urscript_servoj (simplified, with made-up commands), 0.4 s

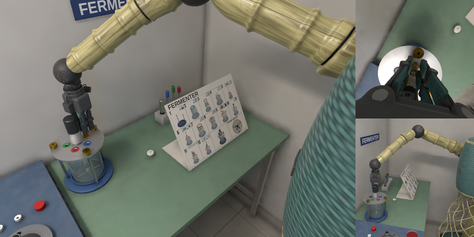R joints 112 0 31 66 -36 -55 122, 914 18 225, 0 0 -100, -100 -6 0, 17. Torso joints 749. Base. Camera 208 408 784, 46 -66 -59, -83 -56 -2
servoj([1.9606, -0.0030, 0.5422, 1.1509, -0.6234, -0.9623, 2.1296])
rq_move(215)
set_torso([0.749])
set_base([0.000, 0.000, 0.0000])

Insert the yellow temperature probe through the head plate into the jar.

servoj([1.9570, -0.0037, 0.5401, 1.1508, -0.6228, -0.9551, 2.1294])
rq_move(255)
